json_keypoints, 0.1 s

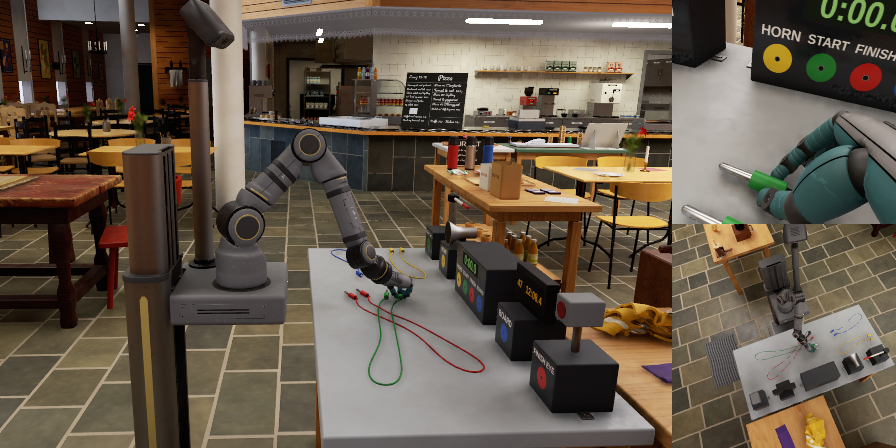R 497 92 12, 11 56 -82, 98 -19 0, 3, tips 14 29 103, 13 50 104, 6 38 53. Base. Camera 207 -1450 588, 6 97 -23, 100 -6 2
{"arm": {"points": [483.8, 25.3, 110.5, 485.5, 94.4, 11.8, 507.6, 90.1, 11.8], "thumb": [13.5, 28.9, 103.5], "index": [13.2, 50.4, 104.2], "middle": [5.6, 37.7, 52.6]}, "base": [0.0, 0.0, 0.000]}

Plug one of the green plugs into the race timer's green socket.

{"arm": {"points": [484.2, 25.8, 126.4, 487.8, 94.7, 27.7, 507.4, 90.7, 27.6], "thumb": [13.8, 34.4, 101.5], "index": [14.3, 45.4, 102.3], "middle": [5.5, 37.1, 53.4]}}
